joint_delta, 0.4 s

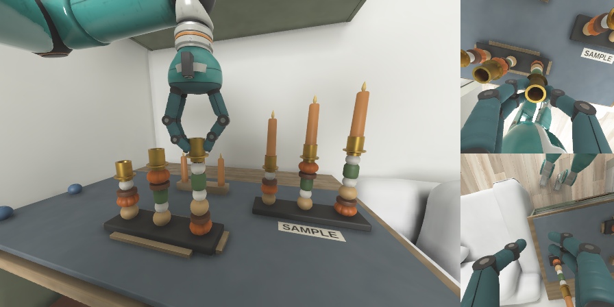R joints 127 56 -78 110 -63 91 150, 391 -70 294, 1 -1 -100, -36 93 -1, 34, tips 0 -26 146, 12 25 147, -12 25 147. L joints 66 99 -31 135 -70 93 8, 320 305 211, -1 0 -100, 64 -77 0, 19, tips 0 18 145, 12 -20 146, -12 -17 146. Torso joints 449. Base. Head 46 11. Camera 170 67 246, 68 70 -19, 72 -70 0

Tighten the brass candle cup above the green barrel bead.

R500500500500500500500499t500501500i500500500m500500500 L467493542500497511010486t500468482i500526488m500523489 B500500500
